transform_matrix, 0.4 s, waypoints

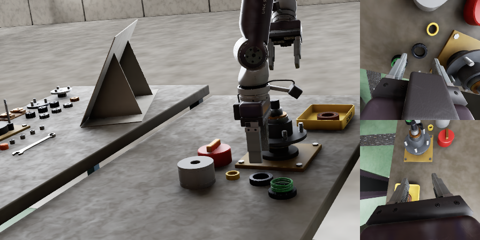R 387 -76 190, -3 64 -77, 100 5 0, 60. L 392 310 73, 1 -1 -100, -1 -100 1, 68. Base. Camera 115 1550 520, 33 -90 -27, -94 -31 -12
right matrix: -0.036 0.999 -0.035 0.387 0.766 0.050 0.641 -0.076 0.642 -0.003 -0.767 0.190; gripper: 0.060
left matrix: 1.000 -0.010 0.005 0.392 -0.010 -1.000 -0.007 0.310 0.005 0.007 -1.000 0.073; gripper: 0.068
base: 0.000 0.000 0.000

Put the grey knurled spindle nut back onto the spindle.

right matrix: -0.036 0.999 -0.036 0.387 0.766 0.051 0.641 -0.076 0.642 -0.004 -0.767 0.190
left matrix: 1.000 -0.001 0.010 0.393 -0.001 -1.000 0.001 0.313 0.010 -0.001 -1.000 0.015
